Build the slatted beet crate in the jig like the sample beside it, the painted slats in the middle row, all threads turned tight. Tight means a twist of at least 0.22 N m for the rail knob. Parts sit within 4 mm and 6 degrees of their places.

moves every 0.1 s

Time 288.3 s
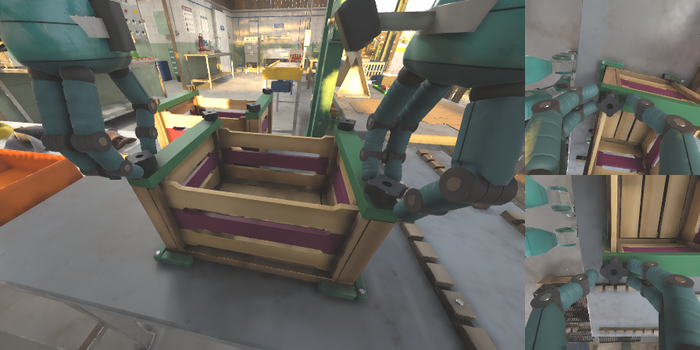C537 R534526280500600500506500600033t500475645i512525646m488524647e606467262 L464526294500600500491500600033t500525645i512475647m488475647e392448284 E510536

R501500502500479500500t500505500i500495500m500494500 L500500500500478500500t500495500i500505500m500498500
R500500501t500505500i500495500 L500500500t500495500i500505500
R500500500500499500500t500503499i500498499m500497499 Lt500493498i500505498m500508498
Rt500510497i500492498m500492498 Lt500498500i500502500m500504500
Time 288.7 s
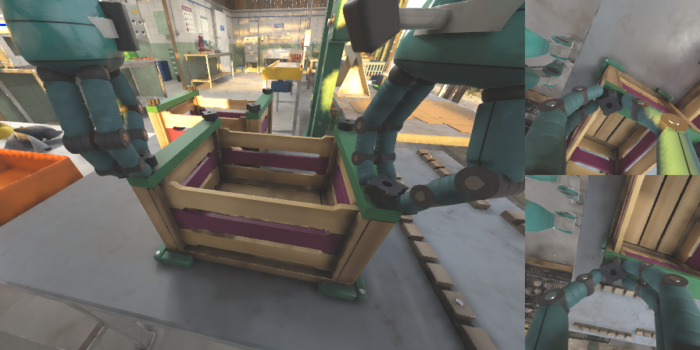C537 R535526280500600500487500599023t500480645i512521647m488519647e606466262 L464526294500600500472500596024t500519645i512481646m488475647e392448284 E510536

Rt500515494i500488496m500488496 Lm500505500
R500500499500513500500m500490496 L500500501500513500500t500497499i500502500m500502499e501496500
R499500498500536500500t500507498i500492498m500497499 L500500502500536500500t500489496i500507498m500507498
R499499498500552500500t500499501i500497500m500506503e499499501 L501500503500552500500t500485494i500510496m500510496
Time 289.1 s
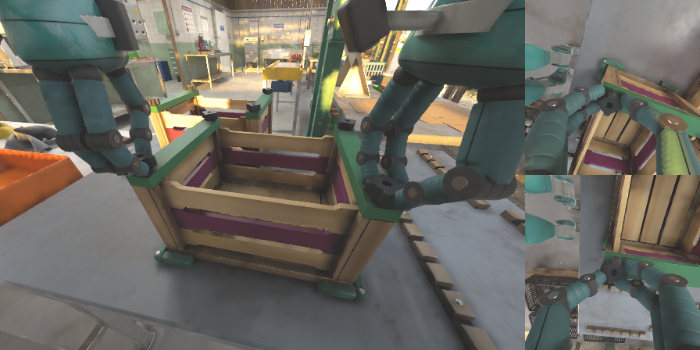C537 R534526280500600500511500599013t500485644i512520646m488509643e606467262 L464526295500600500497500600020t500518645i512484646m488478646e392448285 E510536

R498499498499557500500 L501500503500557500500t500491497i500505498m500508498
R498500498499558500500 L502500502500557500500t500496499i500501500
R497501497499557500500m500502500 L502500502500557500500t500498500i500498501m500505499e502499501
R496501498499557500500t500500499i500498500 L502500502500557500500t500499500i500497501m500504499
